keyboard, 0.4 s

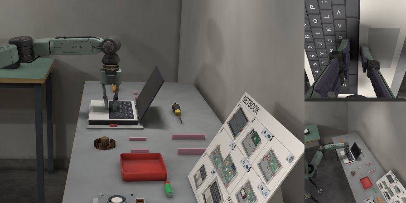R -149 544 1817, 1 100 0, -100 1 -9, 18. Base. Camera 592, 1 28 96, 100 -4 0

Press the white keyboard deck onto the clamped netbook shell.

> a2 r27 s1 z40
